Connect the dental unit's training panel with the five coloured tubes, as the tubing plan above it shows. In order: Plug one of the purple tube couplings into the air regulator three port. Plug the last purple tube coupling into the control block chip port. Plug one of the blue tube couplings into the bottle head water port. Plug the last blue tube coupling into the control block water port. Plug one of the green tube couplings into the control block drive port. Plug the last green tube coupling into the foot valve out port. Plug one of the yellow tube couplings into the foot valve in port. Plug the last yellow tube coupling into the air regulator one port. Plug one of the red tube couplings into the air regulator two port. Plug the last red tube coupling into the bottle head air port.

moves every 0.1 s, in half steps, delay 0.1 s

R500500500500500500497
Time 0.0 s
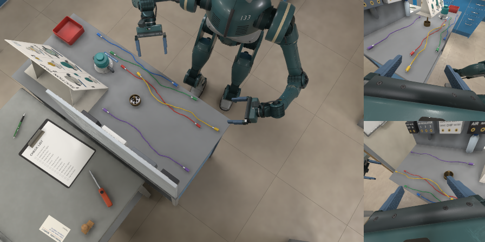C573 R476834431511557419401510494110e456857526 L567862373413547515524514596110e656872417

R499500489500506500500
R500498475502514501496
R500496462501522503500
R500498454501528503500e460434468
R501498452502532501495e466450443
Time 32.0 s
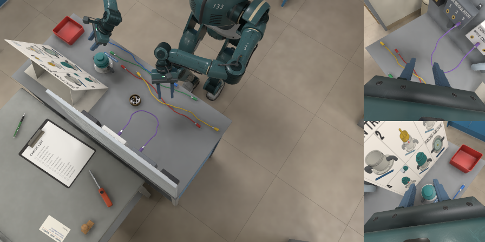C573 R403840455440579486477500597045e427804537 L493840388504579438400500494044e563803402

B446467501
B449469500
B453472500
B460476501
B469481501
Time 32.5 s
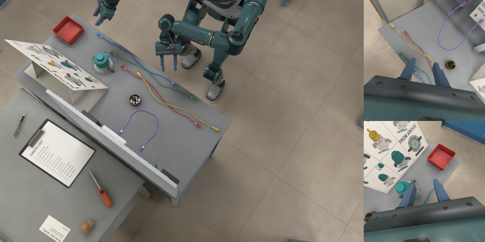C573 R407839487440579486477500597045e430804568 L496839420504579438400500494044e566803434

B478487500
B488493500
hold
hold
hold
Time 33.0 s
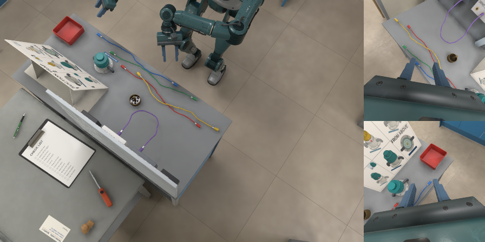C573 R407840493440579486477500597045e431804575 L497840426504579438400500494044e567803441

hold
hold
hold
hold
R498522499500508500500 L502522501500494500500e497500501
R499546497500516500500 L501548503500488500500e490498505
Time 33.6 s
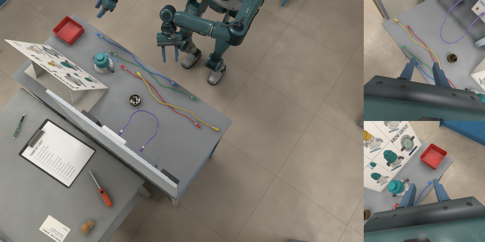C573 R407840493440579486477500597045e431804574 L497840426504579438400500494044e567803441

R497570495500524500500 L501570503500482500500e480502508
R497582497500530500500 L503582503500478500500e476514509
R497588497500532500500 L503588503500476500500
R495588496499530502500 L503590505499476502500
R497586497499530502500 L503586505499476502500
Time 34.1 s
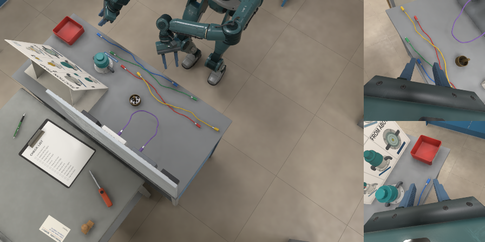C573 R406860492439579502503500600045e431812564 L497861427516579440403500475044e561810443

R497578497500528500500 L503580505500478500500
R499560496500522500500 L503562503500484500500
R499542497500514500500 L504540501500490500500
R500520500 L502518501500494500500
R500506500500502500500 L499506502
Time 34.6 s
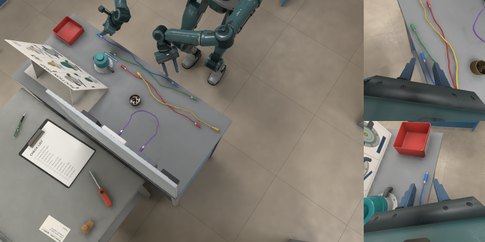C573 R406877491440579514523500597045e433819556 L498877428525579443409500460044e556819445

hold
hold
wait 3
L501498498
hold
hold
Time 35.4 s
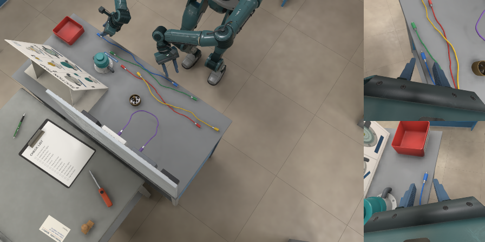C573 R406877491440579515523500597045e433819556 L498877428525579444409500459044e556818445

hold
R486514504500504500493 L502510492500492500496
R472530508500508500486 L507520485500482500487
R466542508500510500500 L511532478500474500500
R468544507500510500497 L514538475500470500495
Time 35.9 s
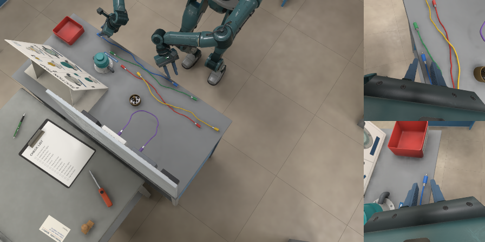C573 R401883492441579518528500596031e433822555 L500881425532579447414500449031e555821446

R477540505500508500500 L514542477500474500500
R486532504 L510542482499482502500
R492526504 L506534487499490502500
R495520503e501502496 L504526493
R497516501 L503520497
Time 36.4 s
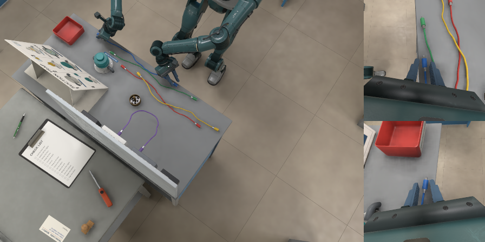C573 R397891494442579520532499595028e434826554 L502891421539579453423500436027e553828449

R498510499 L503514499
L501506498
R498506499500500500500
hold
hold
R500506500500500500472 L498502499501500498473
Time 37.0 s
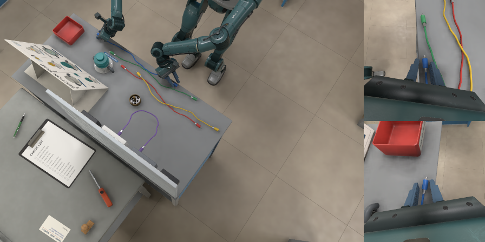C573 R397892494441579520532500595028e434826553 L502893420539579452423500437027e553828449

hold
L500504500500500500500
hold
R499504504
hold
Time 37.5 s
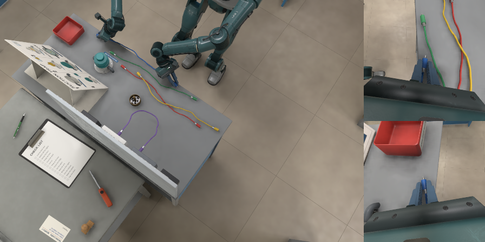C573 R397892493441579519532501595012e434826553 L502893420539579452423500437012e553829449

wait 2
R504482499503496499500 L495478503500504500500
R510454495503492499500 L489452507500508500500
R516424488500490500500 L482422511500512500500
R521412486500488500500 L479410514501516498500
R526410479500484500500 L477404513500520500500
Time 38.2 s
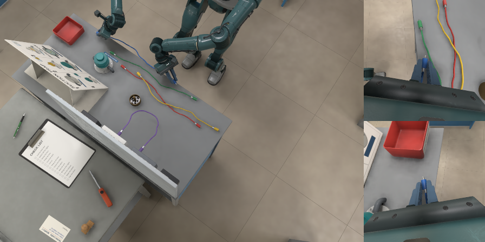C573 R399881492440579516526500597014e433819556 L499881422535579449418500443014e553820447

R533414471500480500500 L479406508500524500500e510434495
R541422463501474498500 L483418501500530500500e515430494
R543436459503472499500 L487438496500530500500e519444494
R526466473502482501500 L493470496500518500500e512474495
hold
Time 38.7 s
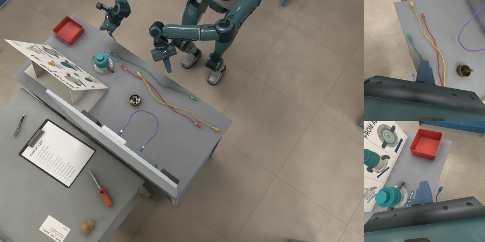C573 R409860483438579503504499600000e433811555 L495860423522579442407499464000e557806446

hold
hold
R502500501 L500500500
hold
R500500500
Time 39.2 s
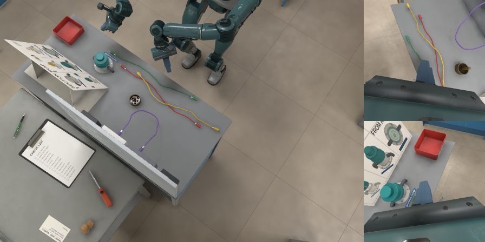C573 R409860483438579503503499600000e433811555 L495860423521579442407499464000e557806446

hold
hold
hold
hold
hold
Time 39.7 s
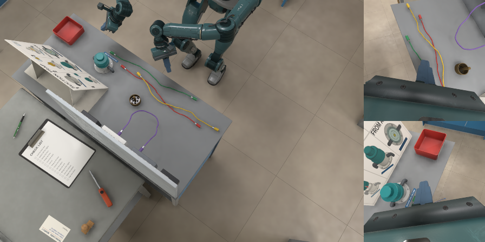C573 R409860483438579503503499600000e433811555 L495860423521579442407499464000e557806446

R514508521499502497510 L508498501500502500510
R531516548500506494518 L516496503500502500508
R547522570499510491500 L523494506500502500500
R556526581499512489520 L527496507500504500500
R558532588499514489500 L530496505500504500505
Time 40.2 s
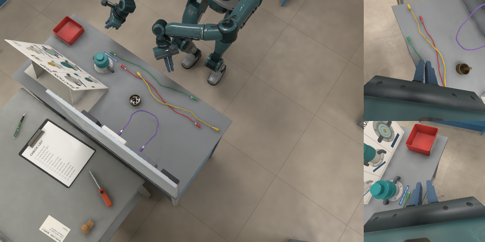C573 R417864494442581505508500600022e431814565 L498859424520579442406499466006e561805443

R558538588499514489510 L532494506500504500509
R552550584497516489500e493518554 L532494506
R546562578499518489504e497520547 L530494505501502498504e526484492
R538576569499518491500e498526537 L530496505501504498500e528478492
R534586564498518493503 L530496505502504501504e530484491
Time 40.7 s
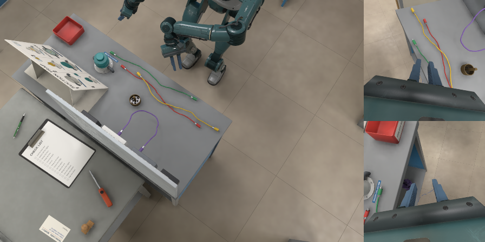C573 R431877516451586511522500597040e429819579 L507857425518578441405499470019e569801440

R528590557499520496500 L530496505502504501500e528494490
R523592552499520496500 L530494505501504498505
R521596547499520496500 L530494504501504498500e529480495
R517598544499520496500 L530494505500504500503e528470499
R514600540499520497500 L530494505
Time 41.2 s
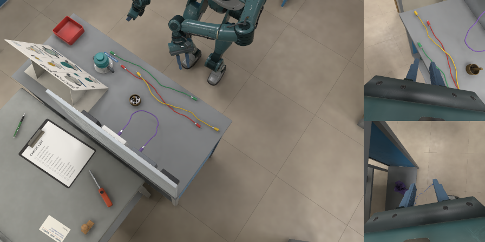C573 R438902530458589519540500592043e431829583 L515856427516579440404500474031e577797438

R513600538499518497503 L530496505500502500504
R512602535499518497500 L530496504501504498500
R510602535499520497500e509540490 L531494502501504498503
R512602535499520497500e512540489 L531496502500504500500
R512600533497520497500e516546490 L530496504502504501503
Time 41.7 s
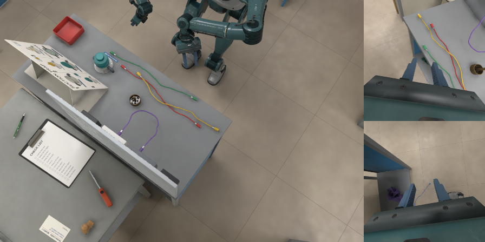C573 R440930540464589526557500582046e433841581 L523855428514579440403500477038e586795437

R512600533497520497500e517546493 L531496502502504501500
R514600536497520497500e519546494 L529496501501504498503
R517598539495520496500e522546497 L530496499501504498500
R519598540494520494500e523546501 L530498499500504500500
R522596541492522493500 L530498497500504500500
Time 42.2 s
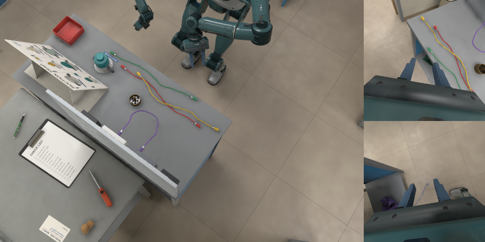C573 R444958550472591529572500570046e439854579 L531853428512579440402500481044e595795436

R526594544490524492500e533552521 L531498495500506500500
R533590548487524489500e541554543 L530498493500506500500
R538586552485524489500e547554557 L530498493500504500503
R543576554481524487500e549546570 L530500491501504498500
R548564558475524486500e549534577 L528500490500504500500
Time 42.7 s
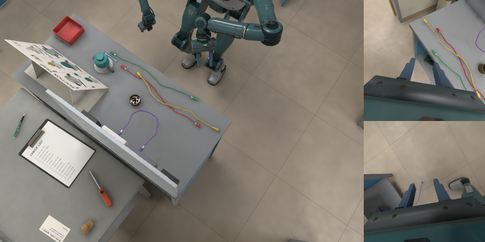C573 R452983562486596524585500552046e451869591 L539853426509579439401500486047e605796436

R550554560473524487500e548524579 L528500490500506500500
R549548556474524489500e550520571 L528500490
R541540547478520491500e545516555 L526500492500504500500
R533530536482514492500e536512537 L520500492
R519516519489508496500
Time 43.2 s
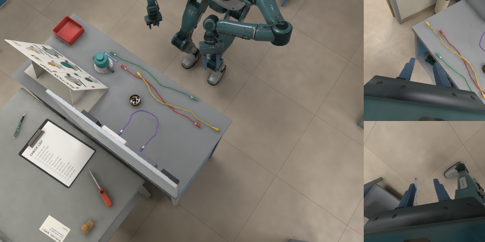C573 R464996577499600503594500533046e463874607 L547853424506579439400500490047e615797437

R506506506
L500500500
hold
B500500501
B500498508
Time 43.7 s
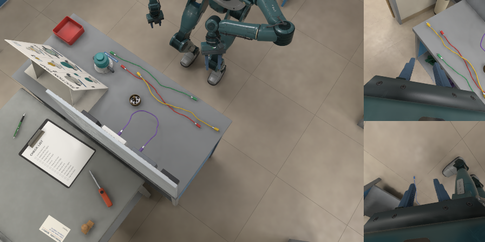C573 R466998578500600500595500531046e464874608 L548853423506579439400500490047e616797437

B500494520
B500489535
B500485548
B500482559
B500480567
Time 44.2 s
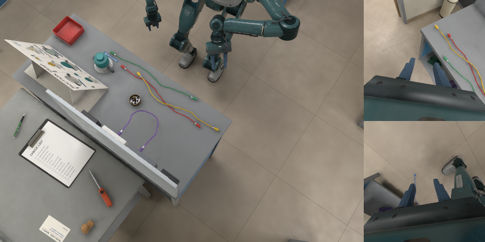C573 R459998570500600500591500542046e452874597 L559853426513579440402500478047e627797449

B500479572
B500479573
B501479571
B501480566
B500483559
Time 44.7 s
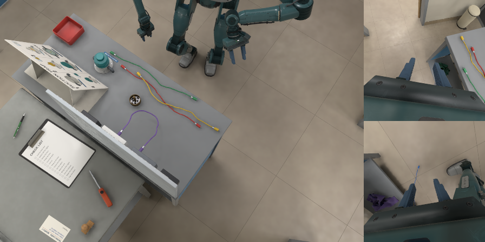C573 R449998548500600500576500565046e435874573 L584853436528579445412500453047e642797477

B500486548
B500490536
B500494521
hold
hold
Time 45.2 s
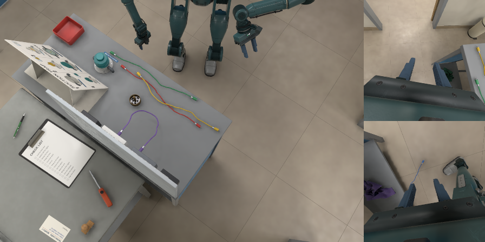C573 R447998536500600500566500575046e430874561 L595853444536579450419500441047e647797490

hold
hold
hold
R500502500 L500502500
R500508500e500508500 L500508500e500508500
R500514500e500516500 L500516500e500516500
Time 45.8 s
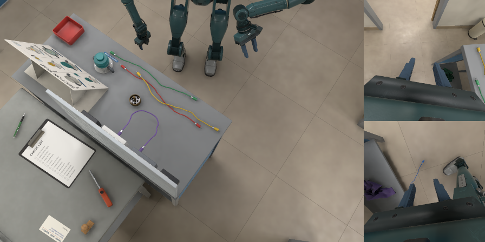C573 R447998537500600500567500575046e430875561 L595854444536579450419500442047e647798489

R500522500e498522499 L500522500e500522500
R500528500e498528499 L500526500e500528500
R500534500e499536502 L500534500e500536500
R500540500e500540500 L500540500e500540500
R500546500e503546499 L500546500e500544500
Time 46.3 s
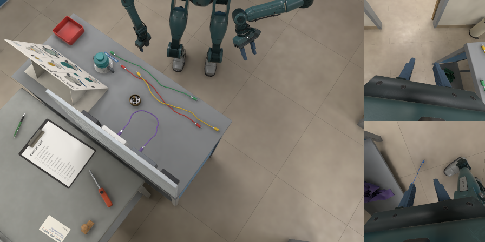C573 R447999537500600500567500575046e430883561 L595862444536579450419500442047e647806489

R501552498e508550496 L500552500e501548498
R500550500e507548498 L500550500e501546498
R500544500e503544499 L500546500e500542500
R498540499e500542500 L500540500e500540500
R498540499e500540500 L500540500e500540500
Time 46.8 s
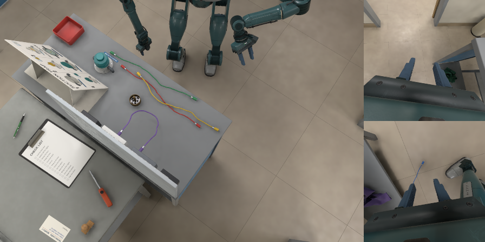C573 R447999536500600500567500575046e431896561 L595875444536579450419500442047e647818489

R500542500e502542501 L500540500e500540500
R500540500e500540500 L500540500e500540500
R500540500e500540500 L500540500e500540500
R500538500e498540499 L500540500e500540500
R500538500e497540501 L500538500e500540500
